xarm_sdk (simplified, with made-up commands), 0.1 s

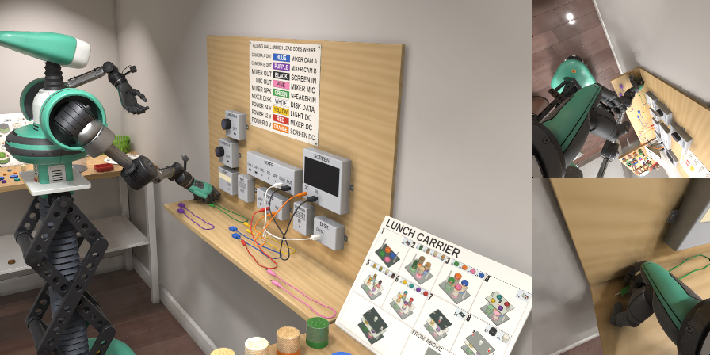R 594 65 0, 34 39 -85, 77 -64 1, 25, tips 16 19 107, 16 75 107, 6 43 74, -10 40 66, -21 39 60. L 405 253 408, 35 -91 -21, -10 -25 96, 20, tips 15 -29 124, 21 -64 125, 4 -65 125, -12 -65 122, -28 -67 109. Base. Camera -354 -1934 737, 51 82 -28, 85 -53 1
right.set_servo_cartesian([593.7, 65.1, 0.4, 179.2, -31.3, 50.4])
right.set_gripper_position(218)
right.move_thumb(16.0, 19.3, 106.7)
right.move_index(16.3, 74.8, 107.5)
right.move_middle(6.2, 43.0, 73.5)
right.move_ring(-9.9, 40.0, 66.1)
right.move_little(-21.4, 38.5, 60.2)
left.set_servo_cartesian([404.8, 253.3, 408.1, 102.0, -10.3, 19.0])
left.set_gripper_position(177)
left.move_thumb(14.5, -29.2, 124.0)
left.move_index(21.0, -63.9, 124.9)
left.move_middle(4.1, -64.5, 125.1)
left.move_ring(-12.5, -64.6, 121.7)
left.move_little(-27.7, -67.4, 109.2)
base.move(0.0, 0.0, 0.0)

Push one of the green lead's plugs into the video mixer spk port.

right.set_servo_cartesian([594.7, 65.2, -0.4, 179.8, -31.4, 49.9])
right.set_gripper_position(222)
right.move_thumb(15.7, 18.7, 106.8)
right.move_index(15.7, 74.8, 107.6)
right.move_middle(6.2, 43.5, 75.7)
right.move_ring(-10.0, 40.1, 66.1)
right.move_little(-21.1, 38.5, 60.3)
left.set_servo_cartesian([406.2, 253.5, 407.7, 102.1, -10.2, 19.0])
left.set_gripper_position(180)
left.move_thumb(14.6, -29.0, 124.0)
left.move_index(21.0, -64.0, 124.9)
left.move_middle(4.1, -64.6, 125.1)
left.move_little(-27.6, -67.2, 109.2)
